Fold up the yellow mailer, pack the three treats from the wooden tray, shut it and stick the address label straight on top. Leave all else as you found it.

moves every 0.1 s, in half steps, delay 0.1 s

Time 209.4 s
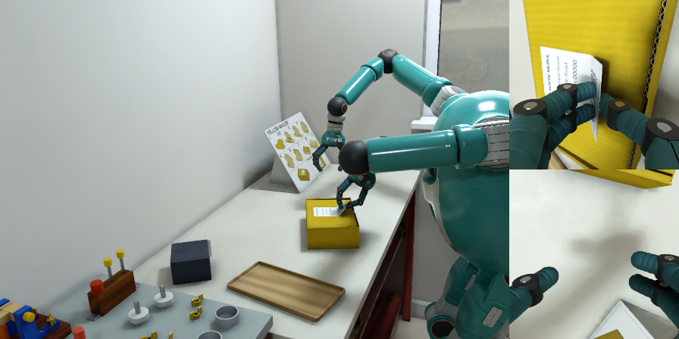C518 R561636657486599498402486484063t500459640i512540641m488539641e625545696 L564651601445584505583555492000t500508645i512495646m488495646e560590534

L500500500
hold
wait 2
Lm500506498
L498502500500500496500t500495498i500504499m500503499
L496502500499500490500t500501500i500499500m500499500
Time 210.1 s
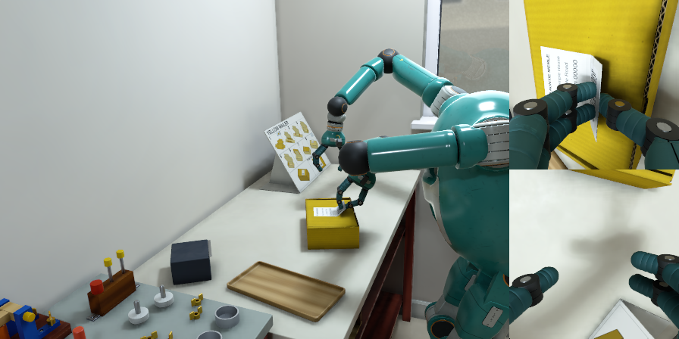C518 R561636657486599497402486484063t500459640i512540641m488539641e625545696 L564651601445584505583555492000t500508645i512495646m488495646e560590534

L494502500499500482500t500502500i500498500m500498500
L490500503498500474500t500503500i500497500m500497500
L486500503497500464500t500504500i500496500m500496500
L482502501498500456500t500509500i500489500m500490500
L482504501498498454500t500517500i500484500m500484500
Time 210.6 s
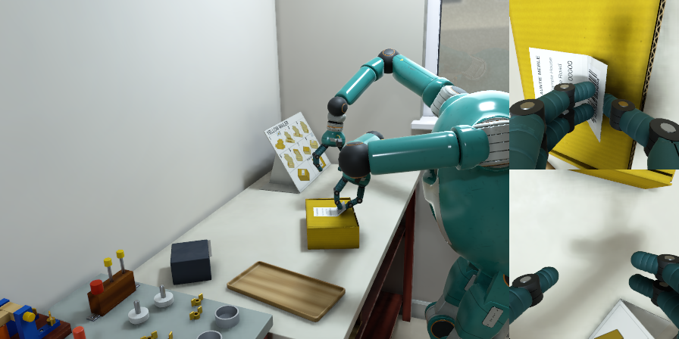C518 R561636657486599498402486484063t500459640i512540641m488539641e625545696 L564651601463593503592537491002t500512645i512492646m488492646e559590530

L482506501496498454500t500518500
L486506501496500456500t500515499
L490506501497502462500i500496500
L492504501497500468500t500505500
L494506500498500472500t500497500i500503500m500503500
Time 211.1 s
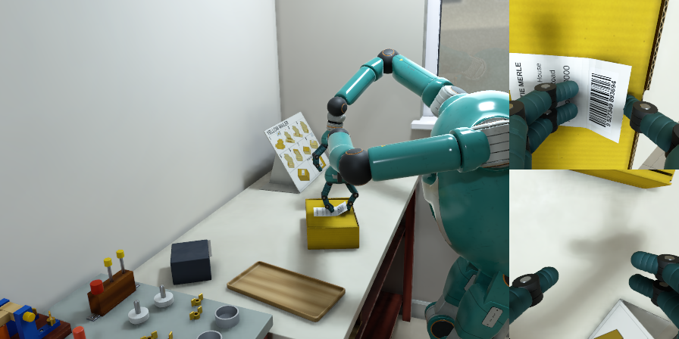C518 R561636657486599498402486484063t500459640i512540641m488539641e625545696 L560652602502600500600498491036t500531644i512478646m488477646e559594527

L498508500498500478500t500487498i500509498m500509498
L502510500499500482500t500478494i500515496m500515496
Lt500478493i500514495
Lt500485496i500508498m500508498
Lt500496500i500502500m500501500
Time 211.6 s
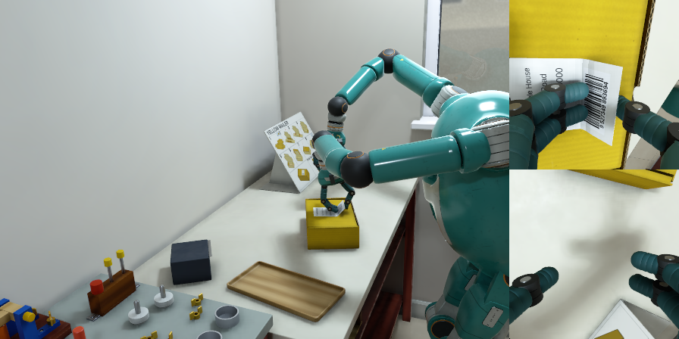C518 R561636657486599498402486484063t500459640i512540641m488539641e625545696 L561652602521598499597479491013t500519641i512488643m488488643e560596529

Lt500504504i500498502m500497502
Lt500506504i500496502m500496502
L500506498t500507503i500491502m500491502
L504502498t500512502i500483502m500483502
L506500498498500504500t500516501i500477502m500480502
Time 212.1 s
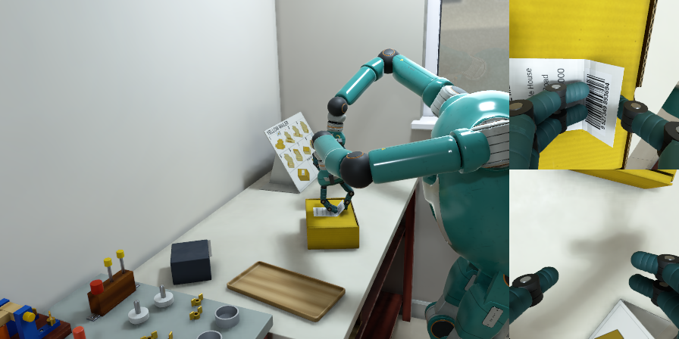C518 R561636657486599497402486484063t500459640i512540641m488539641e625545696 L561653602521598499597479491017t500521644i512487644m488487644e560596529

L508500499500500504500t500518502i500478503m500477503
L510500499500500504500t500518501i500476503m500475503e498492496
L508504497500500504500t500509500i500478502m500477502
L504508498498500504500t500501500i500480501m500480501
L502510498i500483501m500483501
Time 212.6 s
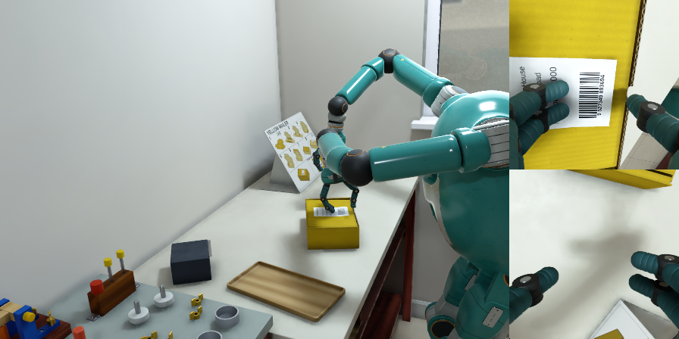C518 R561636657486599498402486484063t500459640i512540641m488539641e625545696 L563652602518598499598482491055t500540646i512467646m488467646e560595528

L502510498500500502500i500485501m500485501
L502510498500500502500
Lm500489501
Li500491501m500491501
hold
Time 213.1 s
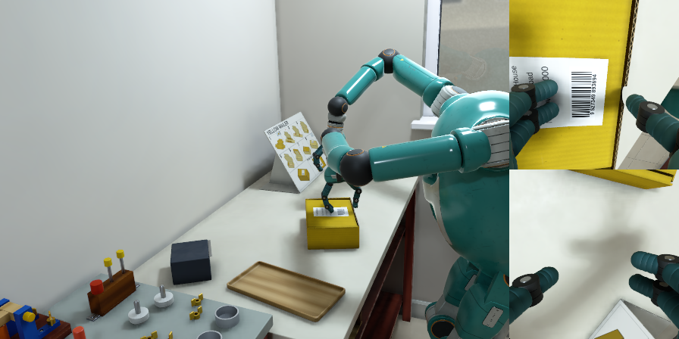C518 R561636657486599498402486484063t500459640i512540641m488539641e625545696 L565651601515599499598485490062t500538646i512459646m488459646e559594528

Li500493502m500493502
L494510499500498500500i500494502m500494502
L486504499501498512500
L474500500502500522500i500495501m500495501
L464498501500500524500i500497500
L462498503502500520500i500505500m500504500
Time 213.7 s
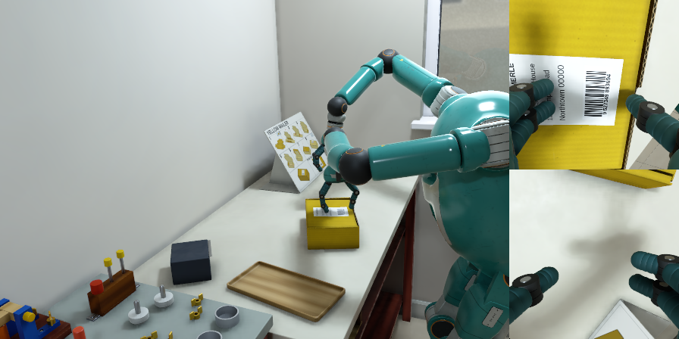C518 R561636657486599497402486484063t500459640i512540641m488539641e625545696 L561651602504600500599496491066t500538646i512455648m488455648e559593527

L472506502501500512500i500507499m500507499
L482514501501500508500i500507499m500507499
L492520501m500505499
L496520500
L498520500500500502500
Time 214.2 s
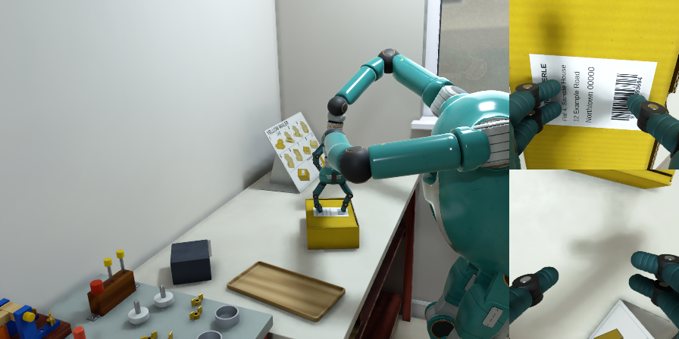C518 R561636657486599498402486484063t500459640i512540641m488539641e625545696 L555653602496600501599504491060t500539645i512462647m488462647e559592527

L498520500t500498500i500501500
hold
Lt500498501
L498514500
L498488500t500497501i500501500
L500456496m500501500
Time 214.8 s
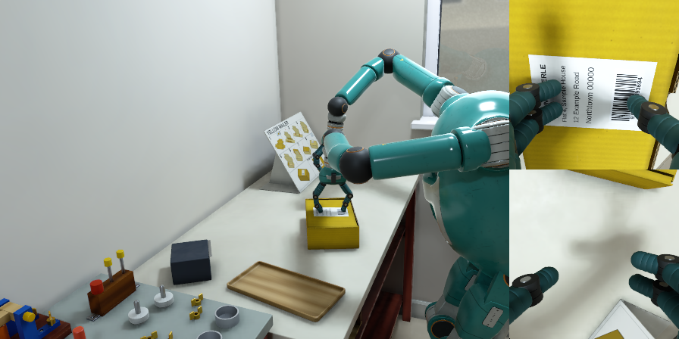C518 R561636657486599498402486484063t500459640i512540641m488539641e625545696 L555653602496600501599504490059t500539645i512462647m488463647e559593527

L502426474500504502500t500499500
L508418447500512500500t500501500
L509432421500516498500e494458424
L510448407498520494500
L512462401498522494500
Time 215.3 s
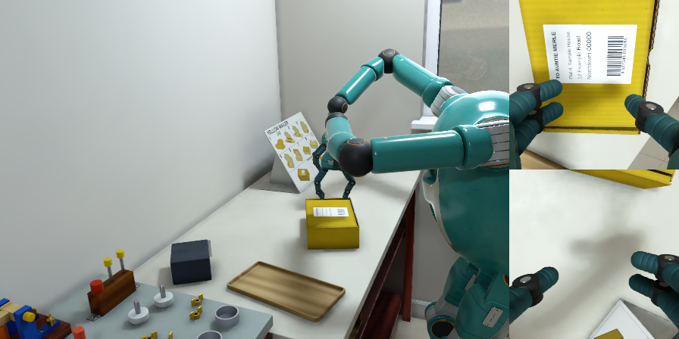C518 R561636657486599497402486484063t500459640i512540641m488539641e625545696 L556637592495600501599505484057t500538646i512463647m488463647e557584517

L512472401498520494500
L511480413500518494500
L508486433500514496500
L505494463498508498500
hold
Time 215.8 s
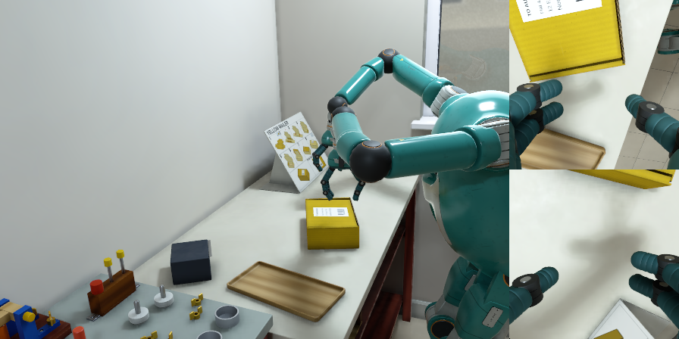C518 R561636657486599497402486484063t500459640i512540641m488539641e625545696 L559629568499600501594501467057t500538646i512463647m488463647e560580494

hold
hold
hold
hold
hold
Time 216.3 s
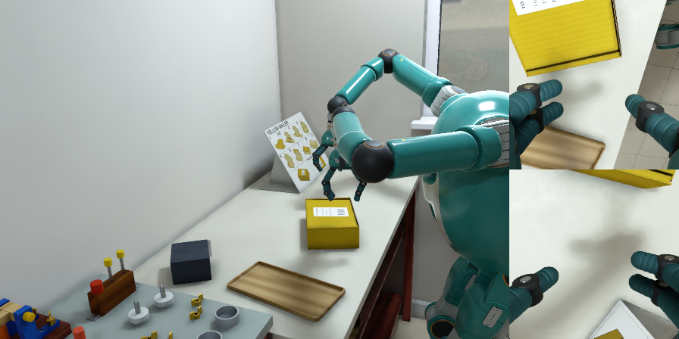C518 R561636657486599497402486484063t500459640i512540641m488539641e625545696 L559629567500600500594500465057t500538646i512463647m488463647e560580493

hold
hold
hold
hold
hold
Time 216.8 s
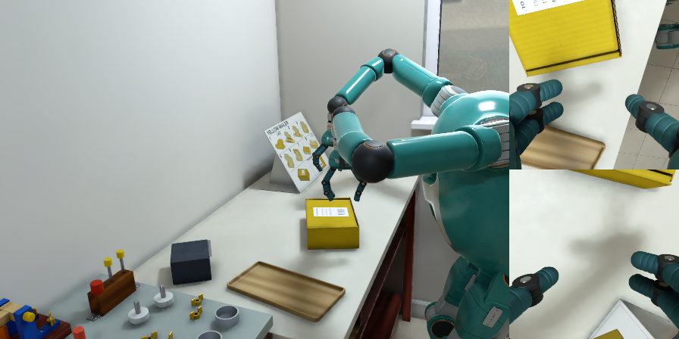C518 R561636657486599498402486484063t500459640i512540641m488539641e625545696 L559629567500600500594500466057t500538646i512463647m488463647e560580493

done
